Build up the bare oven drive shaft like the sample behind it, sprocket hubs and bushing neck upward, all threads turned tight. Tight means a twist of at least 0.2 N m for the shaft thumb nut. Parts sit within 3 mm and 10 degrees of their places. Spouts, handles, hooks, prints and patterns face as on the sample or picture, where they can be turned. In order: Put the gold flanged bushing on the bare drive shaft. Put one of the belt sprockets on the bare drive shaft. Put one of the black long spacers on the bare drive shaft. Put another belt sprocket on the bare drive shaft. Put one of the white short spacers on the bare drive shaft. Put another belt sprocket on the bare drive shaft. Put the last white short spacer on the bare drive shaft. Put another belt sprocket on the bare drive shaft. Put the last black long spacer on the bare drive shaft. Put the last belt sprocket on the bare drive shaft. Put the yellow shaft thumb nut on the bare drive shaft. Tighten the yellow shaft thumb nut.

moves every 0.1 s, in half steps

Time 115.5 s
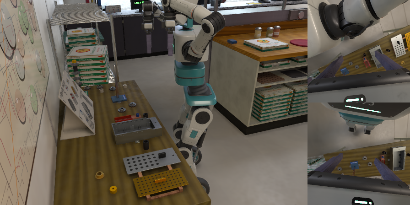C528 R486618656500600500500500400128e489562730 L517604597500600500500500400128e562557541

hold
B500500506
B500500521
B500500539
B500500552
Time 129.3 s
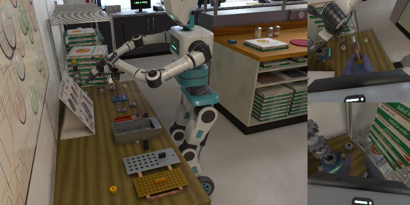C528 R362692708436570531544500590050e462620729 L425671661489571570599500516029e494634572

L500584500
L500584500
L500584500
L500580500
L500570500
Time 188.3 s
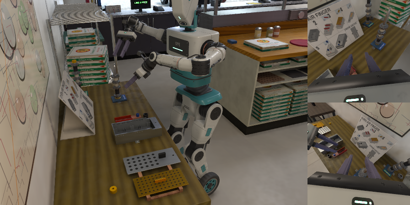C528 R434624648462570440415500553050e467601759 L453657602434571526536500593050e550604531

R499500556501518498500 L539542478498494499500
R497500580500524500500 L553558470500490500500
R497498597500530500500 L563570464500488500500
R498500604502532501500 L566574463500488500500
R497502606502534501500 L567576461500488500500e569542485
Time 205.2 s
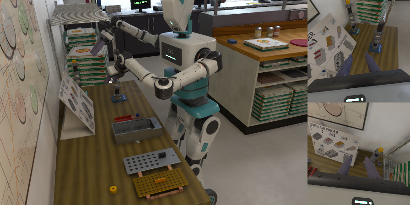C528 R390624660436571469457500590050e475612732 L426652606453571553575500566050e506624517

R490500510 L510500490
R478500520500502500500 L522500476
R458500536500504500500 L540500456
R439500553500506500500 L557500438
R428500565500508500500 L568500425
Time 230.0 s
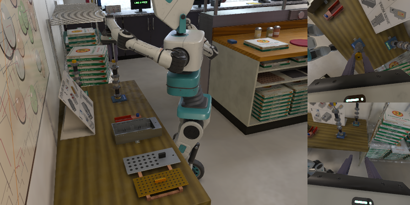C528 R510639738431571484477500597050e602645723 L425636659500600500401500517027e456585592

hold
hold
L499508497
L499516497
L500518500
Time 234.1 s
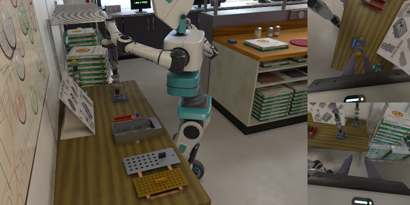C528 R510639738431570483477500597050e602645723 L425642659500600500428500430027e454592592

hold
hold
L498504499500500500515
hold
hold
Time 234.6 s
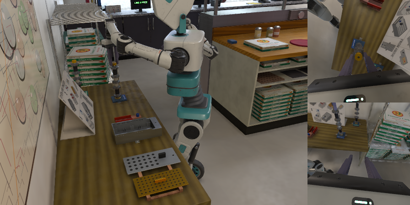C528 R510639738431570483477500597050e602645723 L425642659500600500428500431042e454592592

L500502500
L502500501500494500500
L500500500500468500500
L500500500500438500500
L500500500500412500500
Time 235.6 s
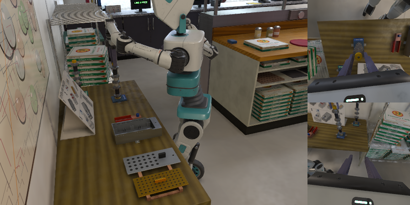C528 R510639738431571483477500597050e602645723 L425642659500600500559500419042e454591592

L500500500500392500500
L500500500500390500500
L500500500500390500500
L500500500500390500500
L500500500500390500500
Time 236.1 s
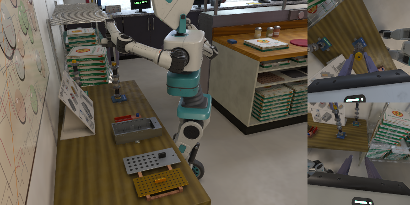C528 R510639738431571483477500597050e602645723 L425642659500600500600500499042e454590592

L500500500500392500500
L500500500500392500500
L500500500500390500500
L500500500500390500500
L500500500500390500500
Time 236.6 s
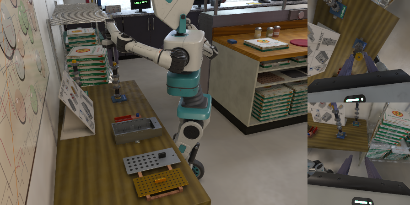C528 R510639738431571483477500597050e602645723 L425642659500600500553500585042e455590592

L500500500500392500500
L500500500500392500500
L500500500500390500500
L500500500500390500500
L500500500500390500500
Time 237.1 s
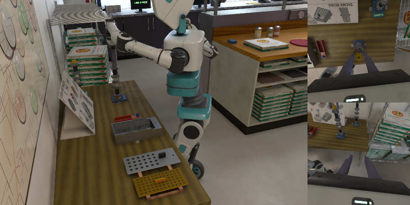C528 R510639738431571483477500597050e602645723 L425642659500600500455500589042e455589591

L500500500500390500500
L500500500500392500500
L500500500500394500500
L500500500500404500500
L500500500500422500500
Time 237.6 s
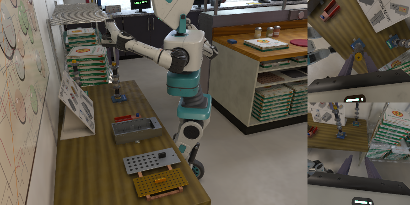C528 R510639738431571483477500597050e602645723 L425642659500600500401500516042e455587591

L500500500500454500500
hold
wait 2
L500500500500500500460
L500500500500500500460
L500500500500500500460
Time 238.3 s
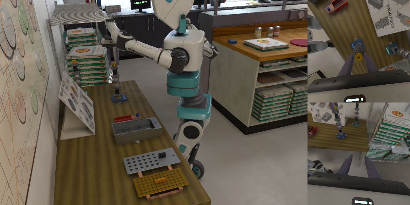C528 R510639738431571483477500597050e602645723 L425642659499600500400499502042e455587591

hold
L500500500500500500473
hold
L500500500500518500500
L500500500500548500500
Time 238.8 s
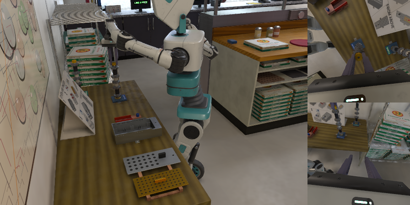C528 R510639738431571483477500597050e602645723 L425642659500600500400500507027e455587591

L500500500500576500500
L500500500500596500500
L500500500500606500500
L500500500500608500500
L500500500500610500500
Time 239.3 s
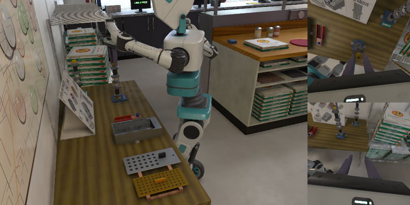C528 R510639738431571483477500597050e602645723 L425642659500600500442500581027e455588591

L500500500500610500500
L500500500500610500500
L500500500500610500500
L501500498499610502500
L501500498499610502500
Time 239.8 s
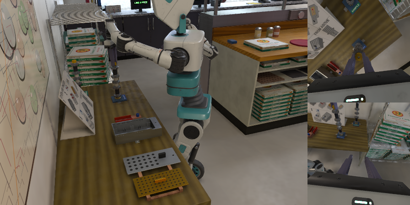C528 R510639738431571483477500597050e602645723 L425642659500600500540500592027e454589591

L501500498500610500500
L501500498500608500500
L501500498500608500500
L501500498500610500500
L501500498500610500500
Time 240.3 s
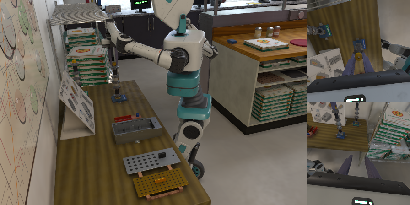C528 R510639738431571483477500597050e602645723 L425642659500600500599500514027e454590591

L499500497500610500500
L499500497499610502500
L499500497499610502500
L498500499500610500500
L498500499500608500500
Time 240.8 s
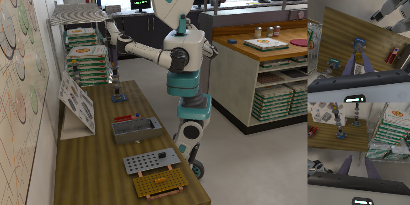C528 R510639738431570483477500597050e602645723 L425643659501600500563499422027e454591592

L498500499502608501500
L498500499502610501500
L498500499502610501500
L498500499502610501500
L498500499502602501500
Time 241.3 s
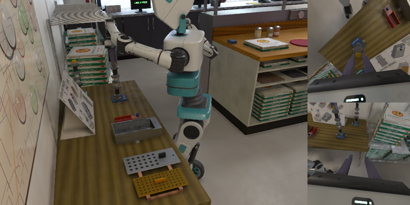C528 R510639738431570483477500597050e602645723 L425643659500600500466500406027e454591592

L498500499502588501500
L498500499502562501500
L498500499502530501500
hold
hold
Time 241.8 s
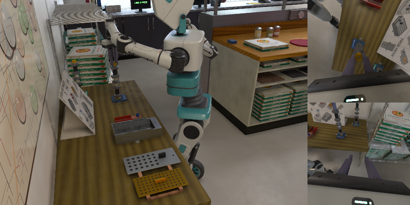C528 R510639738431570483477500597050e602645723 L425643659500600500427500432027e454592592

L498500499500498500515
hold
hold
hold
L502500501502494501500
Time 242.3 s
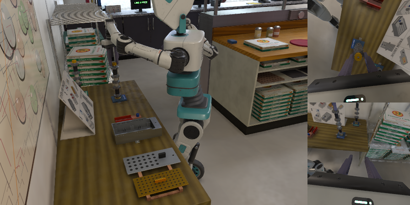C528 R510639738431571483477500597050e602645723 L425643659500600500428500431042e454592592

L502500501502468501500
L502500501500438500500
L500500500501412498500
L500500500501398498500
L500500500500392500500
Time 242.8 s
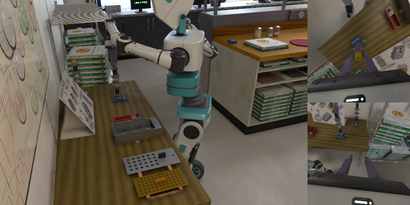C528 R510639738431571483477500597050e602645723 L425643659500600500490500400042e454591591

L500498500500392500500
L500500500500392500500
L500500500500390500500
L500500500500390500500
L500500500500390500500
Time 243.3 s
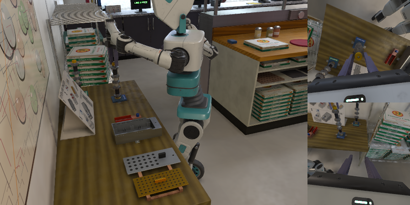C528 R510639738431571483477500597050e602645723 L425643659500600500586500449042e454590592

L500500500501390498500
L500500500500392500500
L500500500500392500500
L502500501500390500500
L500500500500390500500
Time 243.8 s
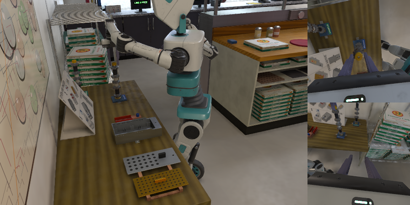C528 R510639738431571483477500597050e602645723 L425643659500600500593500538042e454590592

L500500500500390500500
L500500500500390500500e498504499
L500500500500392500500
L500500500500392500500
L500500500500390500500
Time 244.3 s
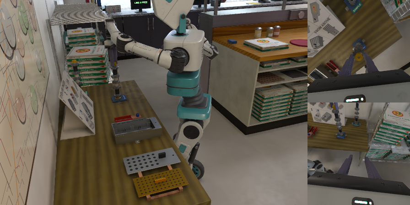C528 R510639738431571483477500597050e602645723 L425642659500600500516500599042e454590591

L500500500500390500500
L500500500500390500500
L500500500500392500500
L500500500500392500500
L500500500500390500500
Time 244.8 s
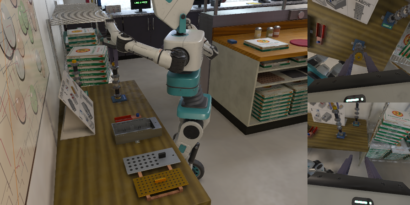C528 R510639738431570483477500597050e602645723 L425643659500600500418500557042e454589591

L500500500500392500500
L500500500500404500500
L498500499500422500500
L498500499500454500500
L500500500
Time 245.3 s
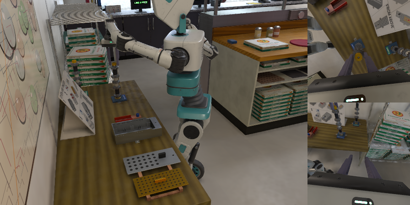C528 R510639738431571483477500597050e602645723 L425643659499600500400499503042e455588591

hold
hold
L500500500501500498460
L500500500501500498460
L500500500500500500460
L500500500500500500471
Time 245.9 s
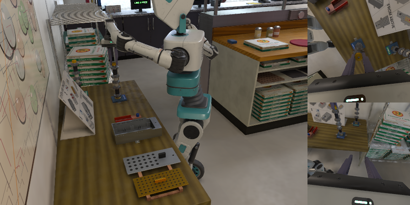C528 R510639738431571483477500597050e602645723 L425643659500600501400500503027e455588591

hold
L500500500499500502500
L500500500499518502500
L500500500499548502500
L500500500499576502500
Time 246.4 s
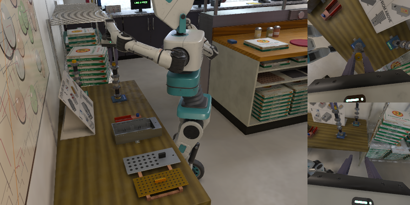C528 R510639738431571483477500597050e602645723 L425643659500600500404500527027e455588591

L500500500499596502500
L500500500499606502500
L500500500499610502500
L500500500501610503500
L500500500502610501500
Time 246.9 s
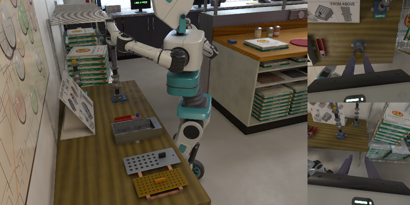C528 R510639738431571483477500597050e602645723 L425643659500600500470500595027e455589592

L500500500500610500500
L500500500502608501500
L501500498502608501500
L501500498500610500500
L501500498500610500500
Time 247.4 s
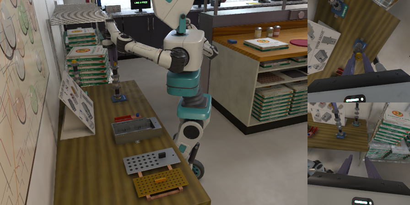C528 R510639738431571483477500597050e602645723 L425643659500600500566500575027e454590592

L501500498500610500500
L501500498500610500500
L501500498500608500500
L501500498500608500500
L499500497500610500500
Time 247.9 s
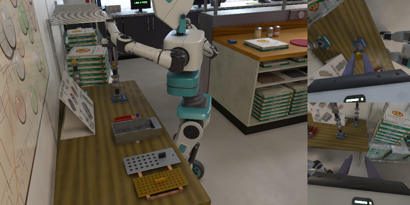C528 R510639738431571483477500597050e602645723 L425643659500600500598500483027e454591592

L499500497500610500500
L499500497500610500500
L499500497500608500500
L499500497500608500500
L498500499500610500500
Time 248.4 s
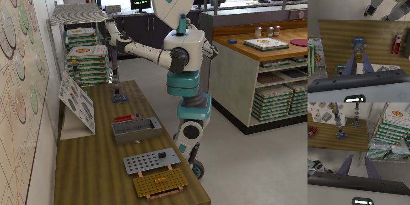C528 R510639738431570483477500597050e602645723 L425643659500600500536500407027e454591591

L498500499500610500500
L498500499500608500500
L498500499500608500500
L498500499500602500500
L498500499500590500500
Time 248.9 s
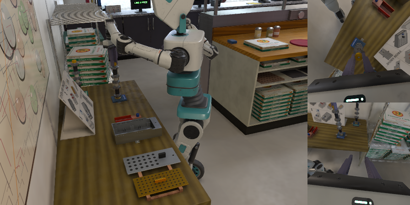C528 R510639738431570483477500597050e602645723 L425643659500600500442500418027e454592592

L498500499500564500500
hold
L498500499500506500500
hold
hold
L498500499500500500515
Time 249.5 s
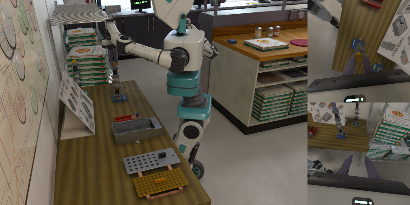C528 R510639738431570483477500597050e602645723 L425643659500600500426500432027e454592592

hold
hold
L500500500500498500500
L502500501500482500500
L502500501500452500500
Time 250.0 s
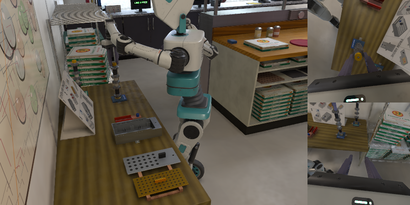C528 R510639738431571483477500597050e602645723 L425643659500600500430500429042e454592592

L500500500500422500500
L500500500500404500500
L500500500500394500500
L500500500500390500500
L500500500500390500500
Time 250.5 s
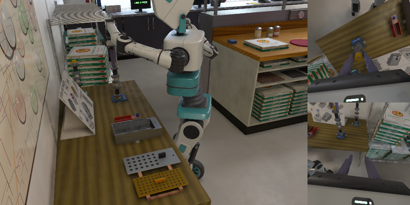C528 R510639738431571483477500597050e602645723 L425643659500600500511500401042e454591592

L500500500500392500500
L500500500500392500500
L502500501502390501500
L502500501502390501500
L500498500500390500500
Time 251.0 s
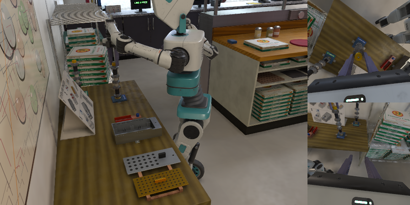C528 R510639738431571483477500597050e602645723 L425643659500600500590500457042e454591591

L498498499500390500500
L500500500500392500500
L500502500500392500500
L500500500500390500500
L500500500500390500500
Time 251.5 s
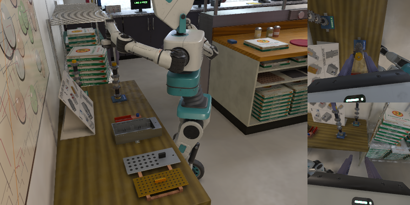C528 R510639738431571483477500597050e602645723 L425643659500600500583500555042e454590591

L500500500500392500500
L500500500500392500500
L500500500500390500500
L500500500500390500500
L500500500500390500500e500504496
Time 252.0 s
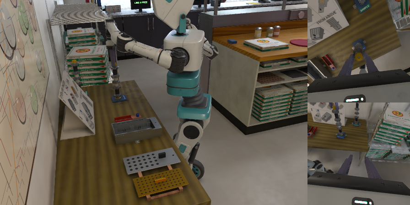C528 R510639738431571483477500597050e602645723 L425643659500600500486500599042e454589591

L500500500500390500500
L500500500500392500500
L500500500500392500500
L500500500500390500500
L500500500500398500500
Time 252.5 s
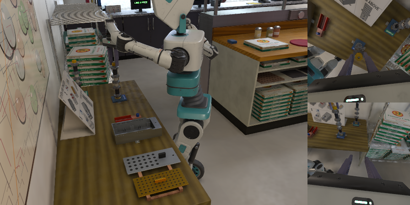C528 R510639738431571483477500597050e602645723 L425643659500600500408500540042e455589591

L500500500500412500500
L500500500500438500500
L500500500500470500500
hold
hold
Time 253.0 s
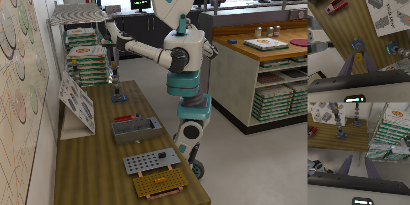C528 R510639738431571483477500597050e602645723 L425643659500600500400500503042e455588591

L500500500500500500460
L500500500500500500460
L500500500500502500460
hold
L500500500500500500471
hold
L500500500500504500500
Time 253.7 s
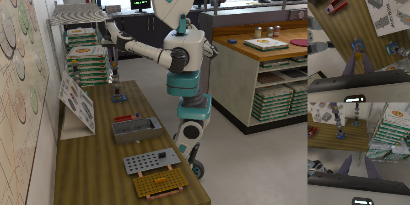C528 R510639738431571483477500597050e602645723 L425643659500600500400500504027e455588591

L500500500500532500500
L500500500500562500500
L500500500500588500500
L500500500500602500500
L500500500500608500500
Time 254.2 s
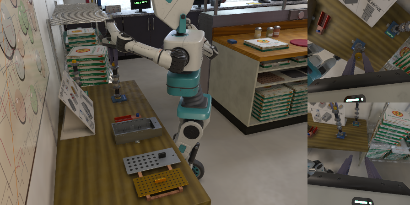C528 R510639738431571483477500597050e602645723 L425643659500600500421500561027e454589591

L500500500500610500500
L500500500500610500500
L500500500500608500500
L500500500500608500500
L501500498500610500500
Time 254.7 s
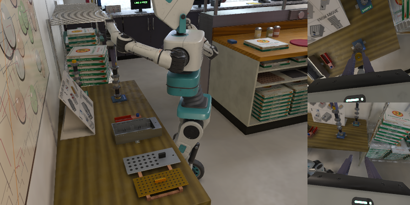C528 R510639738431571483477500597050e602645723 L425643659500600500510500599027e454590591

L501500498500610500500
L501500498500610500500
L501500498500610500500
L501500498500610500500
L501500498500608500500
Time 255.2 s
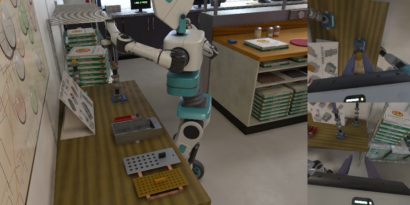C528 R510639738431571483477500597050e602645723 L425643659500600500591500542027e454591592

L501500498500608500500
L499500497500610500500
L499500497500610500500
L499500497502610501500
L499500497502610501500
